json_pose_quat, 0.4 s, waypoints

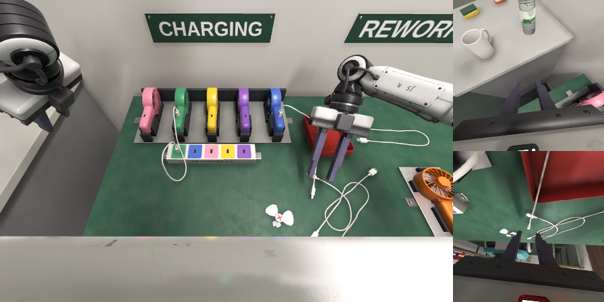R 360 -250 63, -68 20 -71, -28 -96 0, 38. L 435 393 195, 20 54 -82, 94 -34 0, 38. Base. Head 0 58. Camera 139 0 531, 53 0 -85, 0 -100 0
{"right": {"position": [0.360, -0.250, 0.063], "rotation": [0.053, -0.914, 0.133, 0.380], "gripper": 0.038}, "left": {"position": [0.435, 0.393, 0.195], "rotation": [0.175, -0.781, -0.546, -0.248], "gripper": 0.038}, "base": [0.000, 0.000, 0.000], "head": [0.001, 1.013]}

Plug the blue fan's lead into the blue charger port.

{"right": {"position": [0.334, -0.241, 0.025], "rotation": [0.040, -0.952, 0.149, 0.263], "gripper": 0.029}, "base": [0.000, 0.000, 0.001], "head": [0.003, 1.012]}
